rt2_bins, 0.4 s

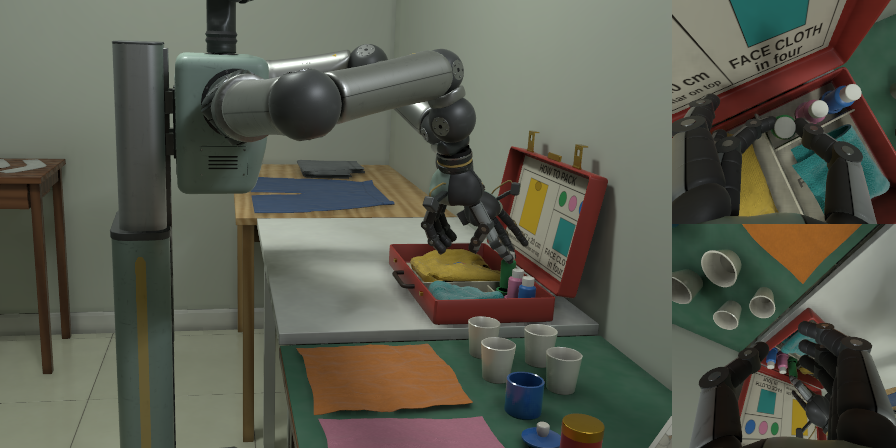R 452 -387 975, 20 21 -96, -70 71 1, 34, tips 0 -27 145, 23 25 147, 0 25 146, -23 25 147. L 657 -161 882, 48 -32 -82, -55 -84 0, 17, tips 0 20 144, 23 -78 145, 0 -15 147, -23 -78 145. Base. Camera -29 -1598 1312, 20 95 -24, 98 -20 3

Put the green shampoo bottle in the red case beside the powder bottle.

0 128 128 128 128 128 128 185 128 128 128 128 128 128 128 128 128 128 128 128 128 128 121 128 128 128 250 128 128 128 128 128 128 128 128 128 128 128 128 128 128 128
